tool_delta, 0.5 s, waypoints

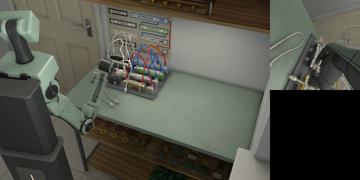R -166 1136 1455, 54 77 34, -68 16 72, 12, tips 22 34 129, 23 78 130, 8 52 89, -13 48 79. Base. Camera 1249, -3 65 76, 100 4 0

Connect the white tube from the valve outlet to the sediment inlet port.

R526455524445470482500t500500500i500500500m500500500r500500500 B500500500
